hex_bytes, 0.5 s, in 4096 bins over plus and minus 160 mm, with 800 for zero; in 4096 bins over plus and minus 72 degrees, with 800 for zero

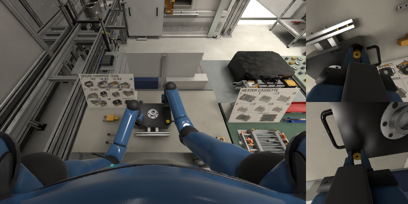R 109 800 469, 0 100 0, -100 0 1, 25. L -111 800 333, 0 100 0, -87 0 49, 25. Base. Head 0 58. Camera 906, 0 85 53, 100 0 0

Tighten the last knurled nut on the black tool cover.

7FD8027F8806809DE0DF77FE7F68057FE7FFDD7E03800800800800800
